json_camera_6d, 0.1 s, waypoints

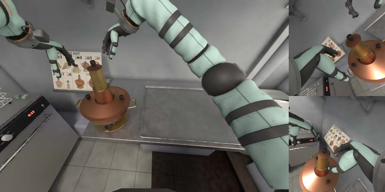R -133 -158 381, -42 82 40, -53 -58 62, 39, tips 12 14 104, 20 65 105, 5 65 106. L -285 -100 371, 0 74 67, 4 67 -74, 75, tips 13 5 105, 21 -82 105, 5 -83 105. Base. Head 0 37. Camera 1406, 0 -74 -67
{"right": {"position": [-0.133, -0.158, 0.381], "rotation": [-0.735, -0.044, -0.677, -0.534, -0.577, 0.618], "gripper": 0.039, "thumb": [0.012, 0.014, 0.104], "index": [0.020, 0.065, 0.105], "middle": [0.005, 0.065, 0.106]}, "left": {"position": [-0.285, -0.100, 0.371], "rotation": [0.999, -0.027, 0.031, 0.041, 0.673, -0.738], "gripper": 0.075, "thumb": [0.013, 0.005, 0.105], "index": [0.021, -0.082, 0.105], "middle": [0.005, -0.083, 0.105]}, "base": [0.000, 0.000, 0.000], "head": [0.002, 0.641]}

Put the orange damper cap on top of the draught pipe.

{"right": {"position": [-0.089, -0.153, 0.377], "rotation": [-0.734, -0.044, -0.677, -0.538, -0.571, 0.621], "gripper": 0.039, "thumb": [0.012, 0.013, 0.104], "index": [0.020, 0.065, 0.105], "middle": [0.005, 0.065, 0.105]}, "left": {"position": [-0.285, -0.100, 0.371], "rotation": [0.999, -0.034, 0.023, 0.040, 0.671, -0.741], "gripper": 0.075, "thumb": [0.013, 0.005, 0.105], "index": [0.020, -0.083, 0.105], "middle": [0.005, -0.083, 0.105]}, "base": [0.000, 0.000, 0.000], "head": [-0.014, 0.651]}
